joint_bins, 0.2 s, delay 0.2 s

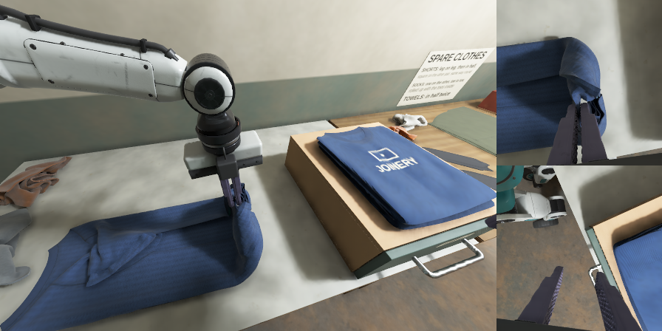R joints 170 80 -123 131 -49 115 -15, 232 -329 1087, 0 0 -100, 95 -31 0, 49. L joints 119 22 -106 108 114 -74 94, 386 33 962, 2 -6 -100, 24 -97 7, 6. Torso joints 316. Base. Head 0 43. Camera 153 0 1290, 73 0 -68, 0 -100 0

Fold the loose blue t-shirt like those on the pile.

128 128 128 128 128 128 128 97 133 136 127 133 132 128 124 14 128 128 128 128 128 128
